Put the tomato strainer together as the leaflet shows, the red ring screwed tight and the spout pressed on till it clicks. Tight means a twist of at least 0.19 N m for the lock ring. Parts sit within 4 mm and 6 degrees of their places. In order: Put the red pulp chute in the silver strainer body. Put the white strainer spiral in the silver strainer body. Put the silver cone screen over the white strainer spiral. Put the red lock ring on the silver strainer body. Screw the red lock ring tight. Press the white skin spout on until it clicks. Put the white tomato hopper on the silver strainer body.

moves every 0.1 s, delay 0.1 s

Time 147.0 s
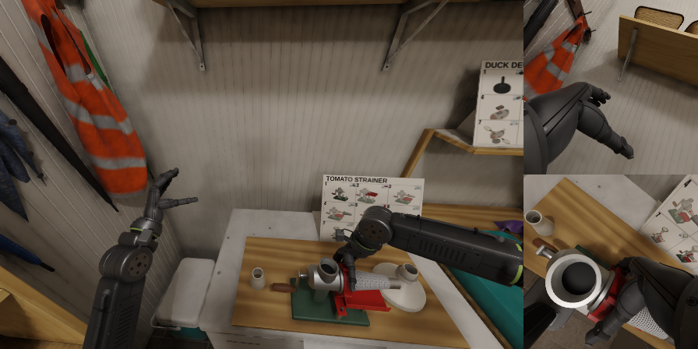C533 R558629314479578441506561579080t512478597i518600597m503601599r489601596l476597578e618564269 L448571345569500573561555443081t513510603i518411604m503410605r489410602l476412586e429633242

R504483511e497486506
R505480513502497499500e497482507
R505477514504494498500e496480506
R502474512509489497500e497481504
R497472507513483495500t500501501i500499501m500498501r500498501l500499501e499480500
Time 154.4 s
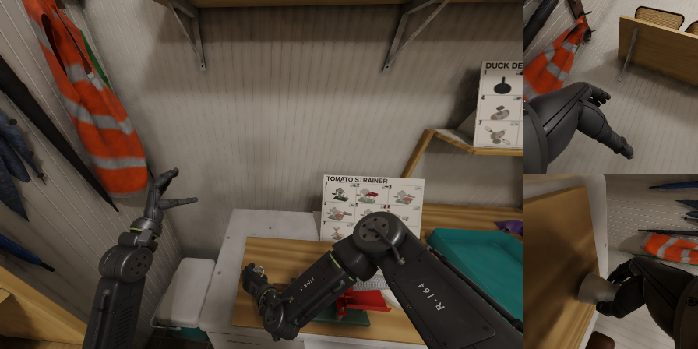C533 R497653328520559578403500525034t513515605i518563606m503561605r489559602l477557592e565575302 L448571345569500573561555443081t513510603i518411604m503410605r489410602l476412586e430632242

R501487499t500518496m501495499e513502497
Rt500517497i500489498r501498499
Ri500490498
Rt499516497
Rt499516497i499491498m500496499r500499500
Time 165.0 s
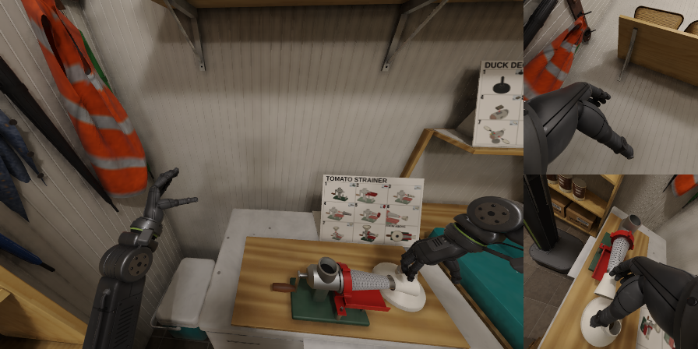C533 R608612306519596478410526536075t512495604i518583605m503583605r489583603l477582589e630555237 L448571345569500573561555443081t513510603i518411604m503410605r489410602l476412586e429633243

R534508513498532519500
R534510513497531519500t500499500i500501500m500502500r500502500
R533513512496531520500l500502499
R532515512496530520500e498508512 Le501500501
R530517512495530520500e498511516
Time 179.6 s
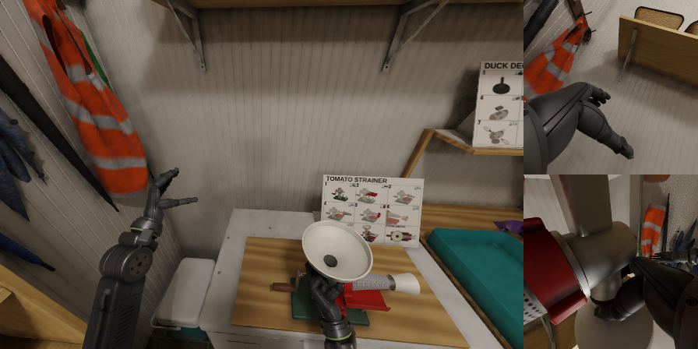C533 R546613314539433563418504556049t512508604i520570605m505570605r492536547l482535543e607613238 L448571345569500573561555443081t513510603i518411604m503410605r489410602l476412586e429632243

R501505500t502523497
hold
hold
hold
R501501499t499517498i499492499m500492498
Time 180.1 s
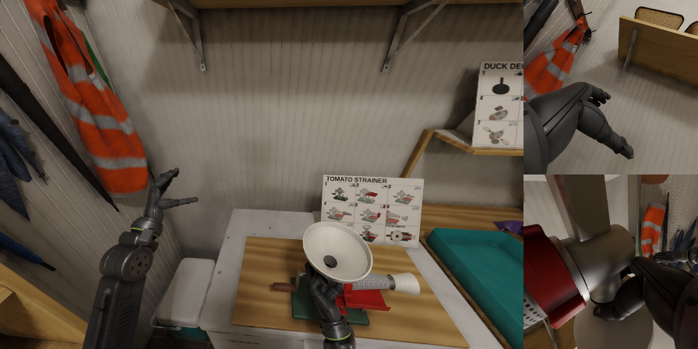C533 R546613314540434563417504556049t514508605i520570605m505570605r492536547l482535543e607614238 L448571345569500573561555443081t513510603i518411604m503410605r489410602l476412586e429632243

R500500498t500506500i500497500m500497500
R498501495t500499500i500501500m500501500
R495503490t500499500i500501500m500502500
R492504485t499499500i500502500m500502500
R490504481t499498500i500502500m500503500e493508488
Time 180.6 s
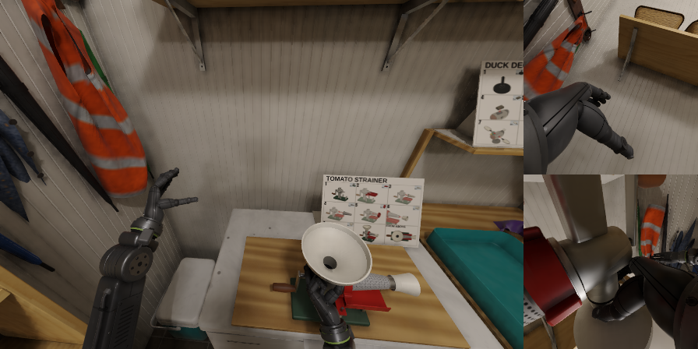C533 R544614311539433563418505557054t514505605i520572605m506572605r492536547l482535543e606614236 L448571345569500573561555443081t513510603i518411604m503410605r489410602l476412586e429632242

R487503478t500495500i500505500m500506500r500499501l500500501e492509485
R484502475t499497500i500503500m500504500r500498503l501498502
R482499471t499494500i500507500m500507500r500499505l500499503
R481497468t499497500i500504500m500504500e489509478
R481494468501500500500t499493500i500508500m500508500r500500502l500500505e489509477
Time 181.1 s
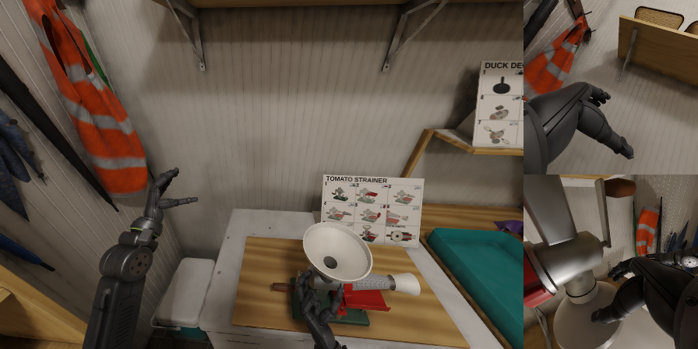C533 R537615300539433563418505557068t513499605i520579605m506580605r492534551l482534545e602618229 L448571345569500573561555443081t513510603i518411604m503410605r489410602l476412586e429632243

R483493471t500491498i500508499m500510500r500500502e490507480
R486492476
R489493481i500504499r500500502
R493495488t500498500
Rr500500502
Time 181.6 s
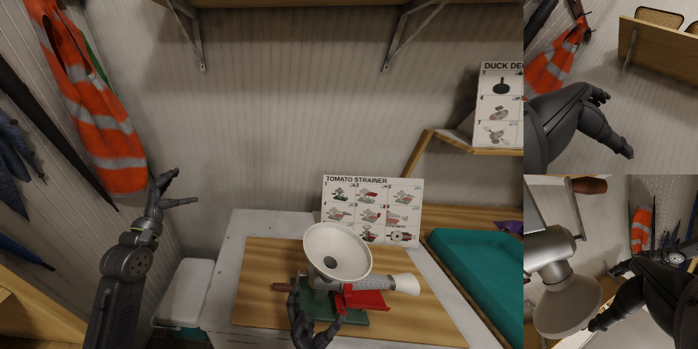C533 R531612290539433563418505557080t513490603i520589604m506590605r492534554l482533550e599620223 L448572345569500573561555443081t513510603i518411604m503410605r489410602l476412586e429632243

hold
hold
hold
hold
Rr500499500
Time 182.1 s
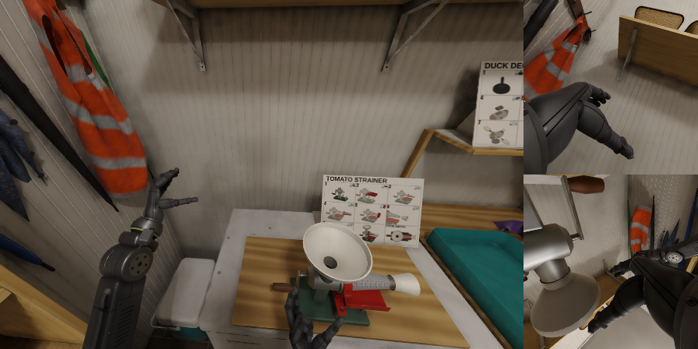C533 R531612290539432562418505557080t513490603i520589604m506590605r492534555l482533550e599621223 L448572345569500573561555443081t513510603i518411604m503410605r489410602l476412586e429632243

hold
hold
hold
hold
hold
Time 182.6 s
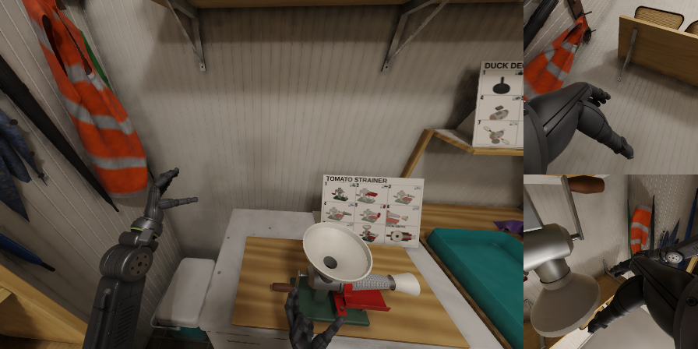C533 R531612290539432562418505557080t513490603i520589604m506590605r492533555l482533550e599621223 L448572345569500573561555443081t513510603i518411604m503410605r489410602l476412586e429632243

done
